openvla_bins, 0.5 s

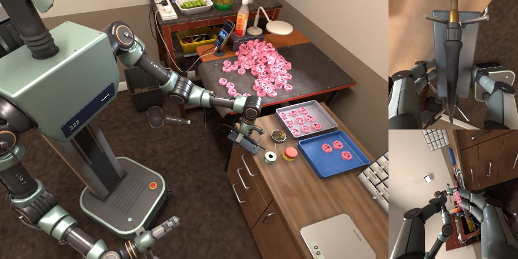R -71 334 820, 83 -41 38, -18 44 88, 24, tips 0 -21 146, 12 20 147, -12 20 147. L 237 48 1113, -1 60 80, -62 62 -48, 64, tips 0 43 145, 12 -39 147, -12 -38 146. Camera 1605, -1 -62 -79

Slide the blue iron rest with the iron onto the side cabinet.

128 128 128 128 128 128 49 128 128 128 128 128 128 128 128 128 159 111 150 123 137 128 99 128 128 128 128 128 128 128 128 128
